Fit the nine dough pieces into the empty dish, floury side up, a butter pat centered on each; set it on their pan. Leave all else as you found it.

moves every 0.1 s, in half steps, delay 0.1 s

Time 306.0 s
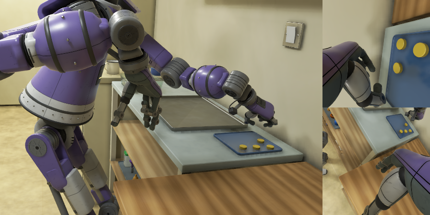C517 R489567434483596480563526573096t515488623i523606624m506606625r490540566e414532416 L596599530515578561403499524016t517475606i517431608m506457574r490460566e519559566

L514530492498508499500e507490504
hold
L501502505497500501500
hold
L501506503t500503500i500497500
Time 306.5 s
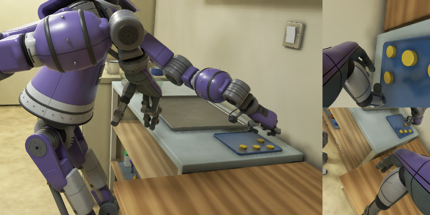C517 R489567434483597480563526573096t515488623i523606624m506606625r490540566e414532416 L598603529517579559404500528016t517475606i517431608m506457574r490460566e520558566

L502524504e500498500
L502538504e501496498
L502538504e500496496
L500528500e500498496
L500514500
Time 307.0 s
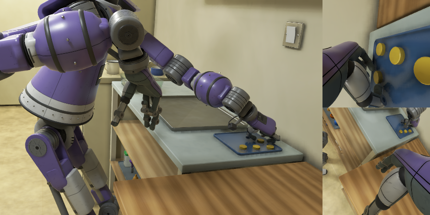C517 R489567434483597480563526573096t515488623i523606624m506606625r490540566e414532416 L598610529517579559404500528020t516478606i517429607m506457574r490460566e520557565

hold
hold
Lt501497501i500503501
Lt501495501i500504501
hold
Lt501497500i501505500
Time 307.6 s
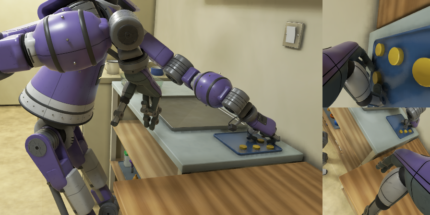C517 R489567434483597480563526573096t515488623i523606624m506606625r490540566e414532416 L598610529518579559404501528017t516475607i517430608m506457574r490460566e520557565

Li501505500
Lt501498500i501505500
Lt501498500i500505500
Lt501498500
L498506503t501497500i500504501
L498504503i500504501
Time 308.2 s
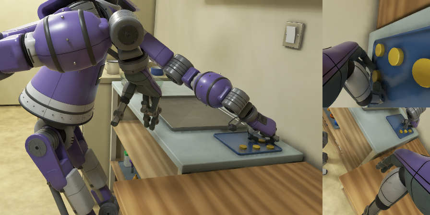C517 R489567434483597480563526573096t515488623i523606624m506606625r490540566e414532416 L598610529518579559404501528011t516471606i518435607m506457574r490460566e520557565

L499500502t501500500i500501500e506492506
L498498503t501499498i501503498m500500497r500500497e508488507
L498490503
L500480500t500497499i500503499m500500497r500500497
L500474500t500498500i500502500m500500497r500500497
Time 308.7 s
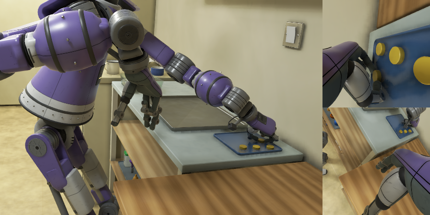C517 R489567434483597480563526573096t515488623i523606624m506606625r490540566e414532417 L598609529517579559404500528009t518471606i518436607m507457571r490460563e522555567

L502472501m500500497r500499498
L502482501r500499498
L500494500
hold
hold
hold
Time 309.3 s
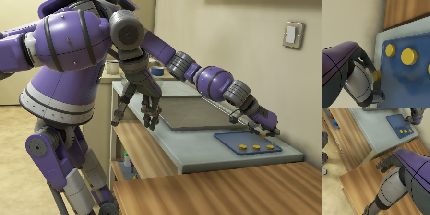C517 R489567434483597480563526573096t515488623i523606624m506606625r490540566e414532417 L598604529517579559404500528009t517470606i518436608m507457568r490459560e522554568

L500496500
L500470500
L497442505
L482428529500492500500
L464432560500484500500
L445460588500476500500e501506584
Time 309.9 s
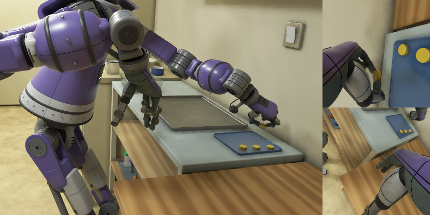C517 R489567434483597480563526573096t515488623i523606624m506606625r490540566e414532417 L596591533515579559403500524009t518470606i518436608m507457568r490459560e525552577

L433488607502472501500t499498499i500503498
L429500614502470501500i501504498m500499499
L430502609501470503500t500497499i501505498r500499499
L440502592501474503500t500497499m500499498r500499498
L455502571502478501500m500500498e481506551
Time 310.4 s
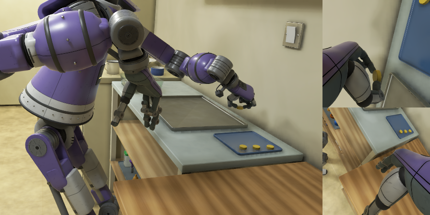C517 R489567434483597480563526573096t515488623i523606624m506606625r490540566e414532417 L577588561501579561400501500009t517470606i518437607m507456567r490458560e519558600

L462500559502482501500m500500498r500500498e506458560
L459500564502482501500e523410574
L445500588501476503500e515392584
L430502609501470503500e493402589
L421502616501468503500e474420587
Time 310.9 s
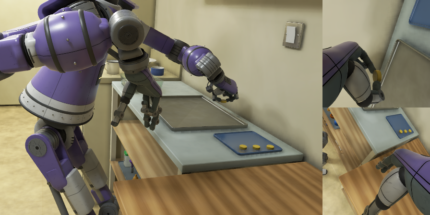C517 R489567434483597480563526573096t515488623i523606624m506606625r490540566e414532417 L566588578491579561401501485009t517470606i518437607m507456565r490458557e521543616

L421502611499468502500e459440580
L422502610499468502500e448452579
L420502613501468503500e436462578
L419500612501470503500e421474576
L421500609499470502500
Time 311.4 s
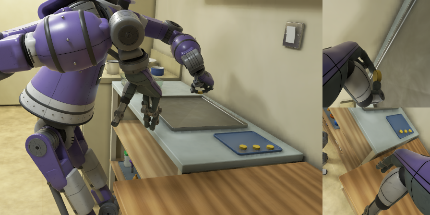C517 R489567434483597480563526573096t515488623i523606624m506606625r490540566e414532417 L542588611473579555410500455009t517470606i518437607m507456565r490458557e504526642

L419502608500470500500
L416502608502470501500
L417500604502470501500
L416500606500470500500
L413500606500472500500
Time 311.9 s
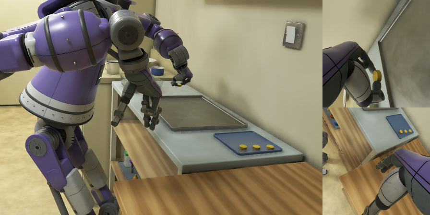C517 R489567434483597480563526573096t515488623i523606624m506606625r490540566e414532417 L519588640459579545426500433009t517470606i518437607m507456565r490458557e475520657

L414500605500472500500
L416500601500472500500
L414498600502472501500i500503499e395466500
L409498604502472501500t500498499e400470491
L410500602500472500500m500500501r500500501e410472486
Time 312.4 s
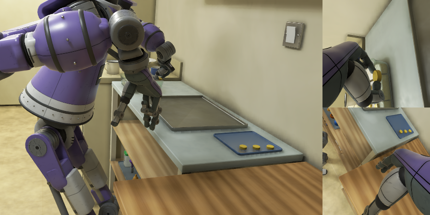C517 R489567434483597480563526573096t515488623i523606624m506606625r490540566e414532417 L497588665449579534444500417009t517470606i518437607m507456565r490458557e450512660

L409500601500472500500m500500502r500500502e422474481
L409500601500472500500e437478481
L410500600500474500500e448482482
L410502600500474500500t500497499e458488484
L412508596501474498500i501504499m500500499e474496489
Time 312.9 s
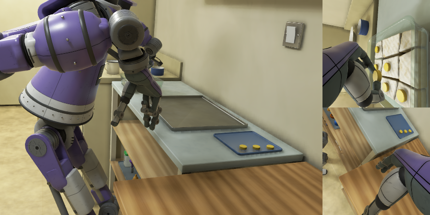C517 R489567434483597480563526573096t515488623i523606624m506606625r490540566e414532417 L472588692441579519468499405009t517470606i518437607m507456567r490458559e431506655

L420514587503476499500r500500499e489504496
L438518568502482501500t500497498m500500498
L463518543500488500500r500500498
L483510520
hold
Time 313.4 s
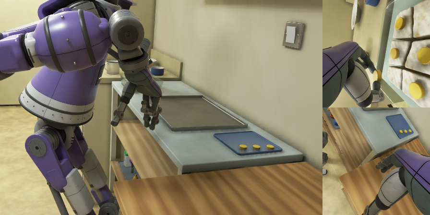C517 R489567434483597480563526573096t515488623i523606624m506606625r490540566e414532417 L453592713439579507488499401009t517470606i518437608m507455565r490458558e428506654

Lt500499499i500503499m500500501r500500501
Lm500500502
L500506500r500500502
L501522498m500501502
L501536498
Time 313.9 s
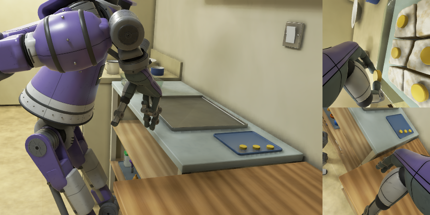C517 R489567434483597480563526573096t515488623i523606624m506606625r490540566e414532416 L453593713439579507488500401009t517470606i518437608m507456566r490458559e428506654

L503540499
L503536499
L500528500
L500520500
hold
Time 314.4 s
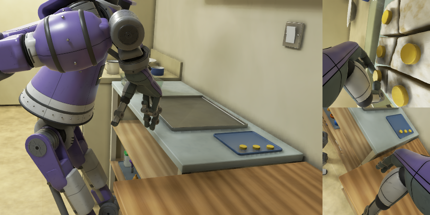C517 R489567434483597480563526573096t515488623i523606624m506606625r490540566e414532416 L453602713439579508487500401008t517470606i518437608m507457568r490458559e434510656

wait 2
Lt500499500i500502500
Lt500499500i500501500
Lt500501500i500499500
Lt500502500i500498500
Lt500503500i500498500
L498502499t500503500i500497500
Lt499504501i499496501
Lt499505501i499496501
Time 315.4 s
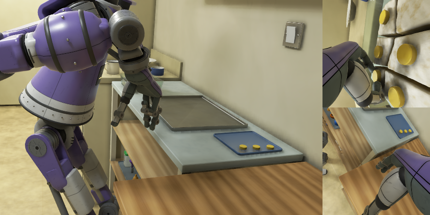C517 R489567434483597480563526573096t515488623i523606624m506606625r490540566e414532416 L453603712439579508487500401011t517472606i518434607m507457568r490458559e434510656

Li499496501
hold
Lt499504500
L496498500t498504500
L496488500t498504501
L495462501t499505501i500498501m500500503r500501503e473488491
L504440493500502500500t499500500i500502499m500500506r500502506e460482485
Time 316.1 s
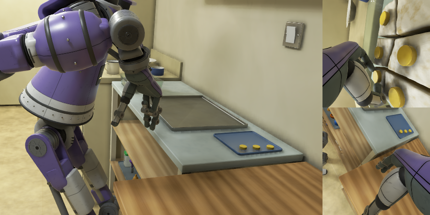C517 R489567434483596480563526573096t515488623i523606624m506606625r490540566e414532416 L454601713439579508487500401018t517476606i517430608m507457568r490458560e432509656

L533434468500508496500t500496499i501505498m500500502r500501502e464478486
L565444446499516495500m500500497r500499498
L589468430497520493500t501499500i500499501m500500502r500500502
L597490423498522492500
L603498417498524492500
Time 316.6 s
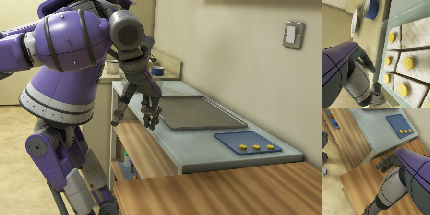C517 R489567434483597480563526573096t515488623i523606624m506606625r490540566e414532416 L465588703443581513478500402013t517474606i518434606m507457570r490459562e428505654

L602498416496524491500e538518514
L600500415496524491500e543522514
L597500416495524492500e552522515
L594500417495524492500
L596498413493524491500
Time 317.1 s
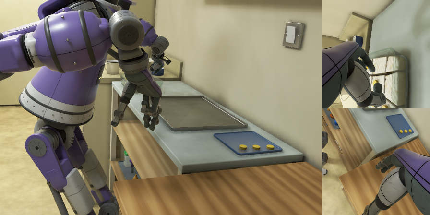C517 R489567434483596480563526573096t515488623i523606624m506606625r490540566e414532416 L496588678455586523454500411016t517475606i517431608m507457574r490460566e442510658

L594500410493524491500
L592500409493524491500
L589500406493524491500
L586500407493526491500
L585500402492526493500
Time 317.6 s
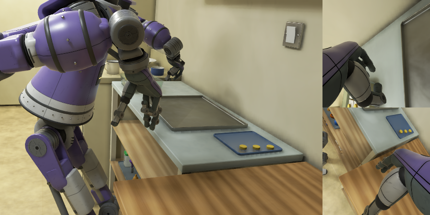C517 R489567434483596480563526573096t515488623i523606624m506606625r490540566e414532416 L521588654468591527435500424016t517475606i517431608m507457574r490460566e464516659

L580500401492526493500
L578500398491526492500
L575500395491526492500e582514477
L568500394490526494500e580510471
L568498391490528494500e580510464
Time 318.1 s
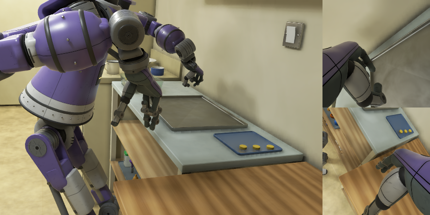C517 R489567434483596480563526573096t515488623i523606624m506606625r490540566e414532416 L543588626481595527419500442016t517475606i517431608m507457574r490460566e487521653

L561500390490528494500e576514459
L557498385490528494500e574512454
L552500387490528494500e569512451
L549500383489528496500e567512447
L543500381489528496500e563512442
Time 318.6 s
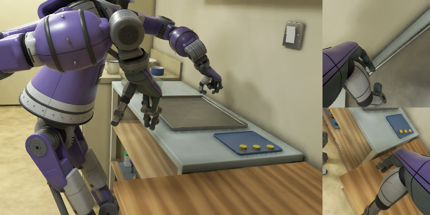C517 R489567434483596480563526573096t515488623i523606624m506606625r490540566e414532416 L559588595492597521406500465016t517475606i517431608m507457574r490460566e507524640

L540498379489528496500e558512439
L535498376488528497500e555510435
L530502376488528497500e552510433
L529500378488526497500e546510432
L525500377488526500500e541512429
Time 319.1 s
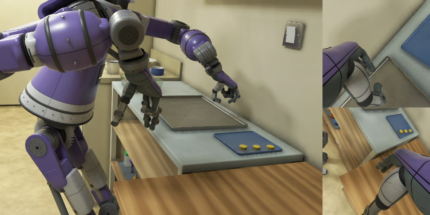C517 R489567434483596480563526573096t515488623i523606624m506606625r490540566e414532416 L570588561499599512400500491016t517475606i517431608m507457574r490460566e522527622

L523500376488528500500e535510426
L520502374488528500500e532512424
L518506378488526500500e526512422
L517522382488526500500e521520419
L515550397492522498500e512532421
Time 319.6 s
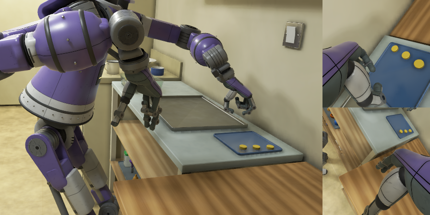C517 R489567434483596480563526573096t515488623i523606624m506606625r490540566e414532416 L575589527499600502401499516016t517475606i517431608m507457574r490460566e530530600

L511574420497516498500
L507568446498512499500
L505548468498508499500
L502524489
L500508500
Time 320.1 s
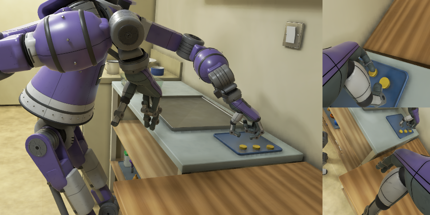C517 R489567434483596480563526573096t515488623i523606624m506606625r490540566e414532416 L578603510500600500404500528016t517475606i517431608m507457574r490460566e531538587

hold
L500502500
L500504500500502500500t499503501i499497500
L500512500500510500500
L501520503500514500500t499503500
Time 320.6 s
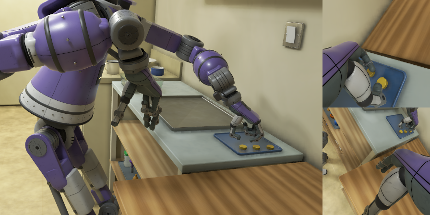C517 R489567434483597480563526573096t515488623i523606624m506606625r490540566e414532417 L578604510500600500404500529017t517476606i517431608m507457574r490460566e530539587

L501524503500512500500
L501526503500510500500
L502526501
L500522500
L500512500
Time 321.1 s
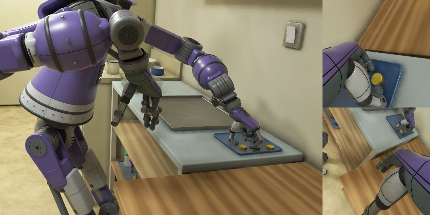C517 R489567434483597480563526573096t515488623i523606624m506606625r490540566e414532417 L578611510500600500407500538021t516478606i517428608m507457574r490460566e529542588

Li500499500
hold
Li500499501
Lt501496500i500503501
Li500504501
Lt501496500
Lt500497501i500504501
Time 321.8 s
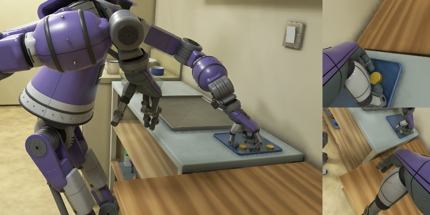C517 R489567434483597480563526573096t515488623i523606624m506606625r490540566e414532416 L578612510500600500407500538016t517475606i517431607m507457574r490460566e529542588

L497504501i500504501
Lt500498500i500504500
Lt501497500i501505501
Lt501497500
Lt500501500i500500501
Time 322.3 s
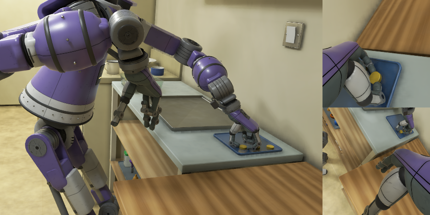C517 R489567434483597480563526573096t515488623i523606624m506606625r490540566e414532416 L578612510500600500407500538010t517472606i518437608m507457574r490460566e529542588

L500502500t500498499i500502499m500500498r500500498
L500500500t500497498i500502498m500500497r500500497
L500494500t500495499i500504499m500500497e504490500
L500488500m500500497r500500497
L500480500t500497499m500500497r500500497
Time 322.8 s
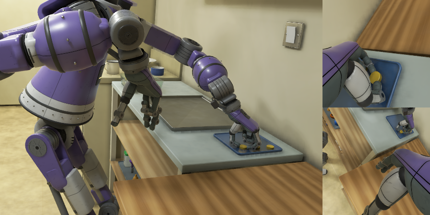C517 R489567434483597480563526573096t515488623i523606624m506606625r490540566e414532416 L578611510500600500407500538010t517471606i518436608m507457571r490460563e530541588

L500472500i501505498m500500497
L500472500m500500497r500500497
L499484502
L500494500m500500497r500499498
hold
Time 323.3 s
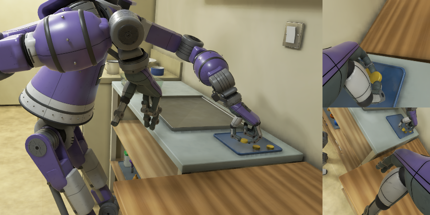C517 R489567434483597480563526573096t515488623i523606624m506606625r490540566e414532416 L578605510500600500407500538009t517471607i518436608m507457567r490460559e530539589

hold
Lm500499499r500499499
hold
L500480500
L499452502
L496428519500496500500e508458526
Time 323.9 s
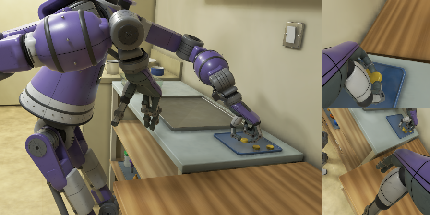C517 R489567434483597480563526573096t515488623i523606624m506606625r490540566e414532416 L578602510500600500407500538010t518471607i518436608m507456564r490458557e531536590

L491418541500490500500e505450545
L486436578500482500500e493462570
L477474608501474503500e480484588
L475496623501470503500e470496596
L472504628502470501500e462498598
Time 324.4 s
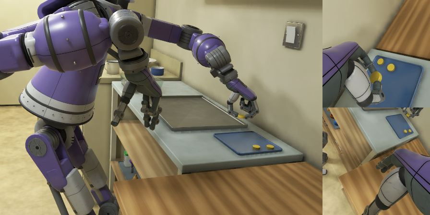C517 R489567434483597480563526573096t515488623i523606624m506606625r490540566e414532417 L574588528500600499403500523010t518471607i518436608m507456564r490458557e528529610

L469502629502470501500e453494598
L469502626502470501500e446492589
L469502626502468501500e440490588
L467502629501468503500
L465504624501470503500
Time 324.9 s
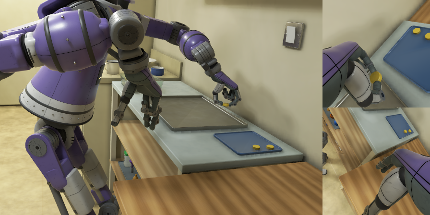C517 R489567434483597480563526573096t515488623i523606624m506606625r490540566e414532417 L567588559501600500400501498010t518471607i518436608m507456564r490458557e516527630

L461502626502468501500
L459500622500470500500
L457500621500470500500
L456500623502470501500
L455502618502470501500
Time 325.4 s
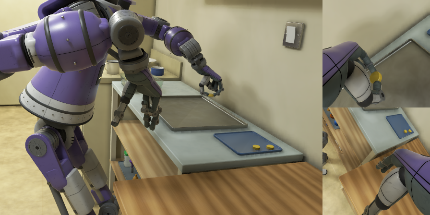C517 R489567434483597480563526573096t515488623i523606624m506606625r490540566e414532417 L555588596500600499406500467010t518471607i518436608m507456564r490458557e488523652

L452500616500470500500
L448500618500470500500
L445500614502470501500
L444500613502470501500e409472515
L441500614502470501500e404476508
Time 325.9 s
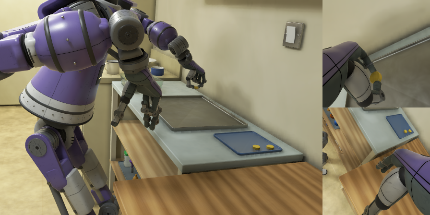C517 R489567434483597480563526573096t515488623i523606624m506606625r490540566e414532417 L541588628500600500419500442010t518471607i518436608m507456564r490458557e462515660

L438500615500468500500
L435502612500468500500
L433502611502470501500t499498499i501505497
L435500608502472501500
L432500609500470500500
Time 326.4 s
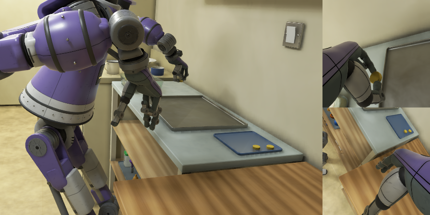C517 R489567434483597480563526573096t515488623i523606624m506606625r490540566e414532417 L526588655500600500436500423010t517471607i518436608m507456564r490458557e444510659

L431500603500470500500e447484484
L428498604500470500500e449488483
L428498604500472500500e460490485
L427500606500472500500e466490487
L429508602502472501500
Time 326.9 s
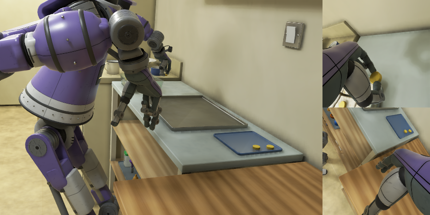C517 R489567434483597480563526573096t515488623i523606624m506606625r490540566e414532417 L504588688500600500462500407010t517471607i518436608m507456564r490458557e428504654

L433518595502474501500
L444522578502478501500
L460522555500484500500
L477514531501490498500
hold
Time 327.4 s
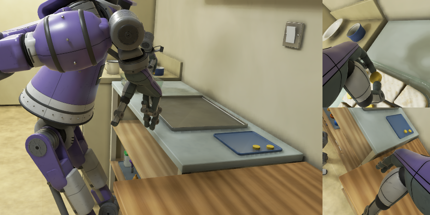C517 R489567434483597480563526573096t515488623i523606624m506606625r490540566e414532417 L489593708500600499482499402010t517471607i518436608m507456564r490458557e428505654

L499500502502500501500
hold
hold
L501514498
L499532497
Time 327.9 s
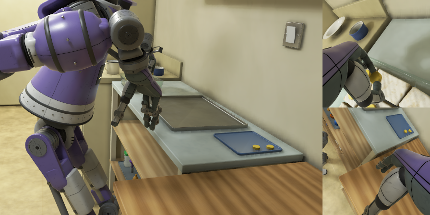C517 R489567434483597480563526573096t515488623i523606624m506606625r490540566e414532417 L489593709500600500482500402010t517471607i518436608m507456564r490458557e428505654

L498540499
L500540500
L500532500e507520504
L500522500e505516503
L500514500
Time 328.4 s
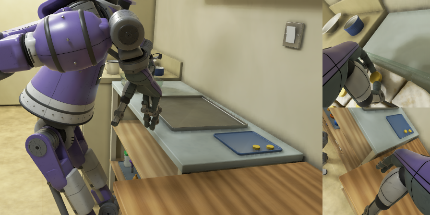C517 R489567434483597480563526573096t515488623i523606624m506606625r490540566e414532416 L489603709500600500482500402010t517471607i518437608m507456564r490458557e431510656

hold
hold
Lt500499499i501504498
Lt500499500i500501500
Lt500501500i500499500
L500500500t500502500i500498500
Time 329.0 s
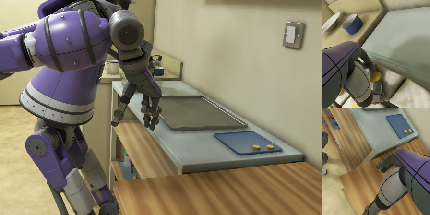C517 R489567434483597480563526573096t515488623i523606624m506606625r490540566e414532417 L489604709500600500482500402010t517471607i518436608m507456564r490458557e432510656

Lt500503500i500498500
Lt500503500i500497500
Lt499503500
hold
hold
hold
